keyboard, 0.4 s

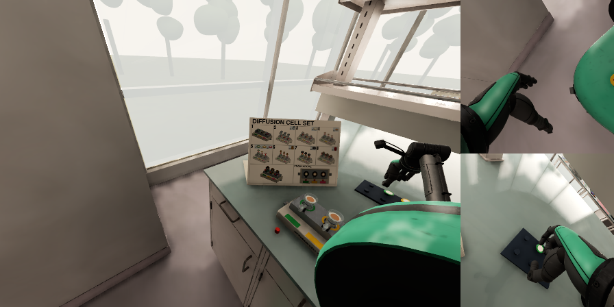R 652 406 464, -2 100 0, 72 1 69, 25, tips 17 19 106, 16 75 108, 6 43 74, -10 40 66, -21 39 59. L -312 925 -182, -7 98 -20, 47 -14 -87, 96, tips 15 12 123, 21 -106 124, 4 -106 125, -13 -107 122, -28 -104 102. Base. Head -32 28. Camera 1344, 3 54 84, 100 -5 0

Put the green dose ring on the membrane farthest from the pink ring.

R> d59 f34 w5 e10
